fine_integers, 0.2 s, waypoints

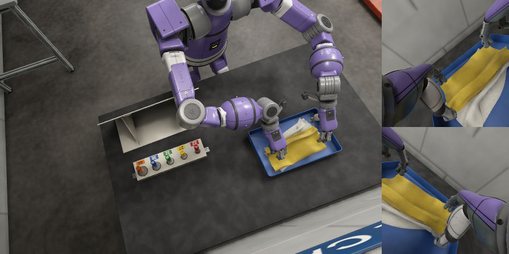R 539 9 67, 0 0 -100, 100 -5 0, 74, tips 15 2 124, 24 92 126, 6 91 125, -10 40 66. L 566 206 66, 0 -1 -100, -97 25 0, 74, tips 15 -2 124, 24 -91 125, 6 -91 125, -10 -40 66. Base. Camera 698 -367 1092, -38 9 -92, 46 88 -10
53907,915,6719,22748,21639,39,7411,1479,224,12427,2385,9150,12552,605,9118,12526,-993,3991,6647,56566,20611,6611,19198,-24826,63,7395,1490,-208,12393,2368,-9077,12520,647,-9130,12532,-979,-4002,6582,0,0,0

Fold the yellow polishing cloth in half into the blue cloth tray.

51200,1019,10425,22799,21691,-102,7436,1489,233,12424,2380,9122,12551,605,9121,12536,-995,3991,6657,54021,21244,10291,19207,-24834,-100,7293,1498,-203,12390,2361,-9061,12518,618,-9191,12512,-981,-4001,6591,-28,27,1
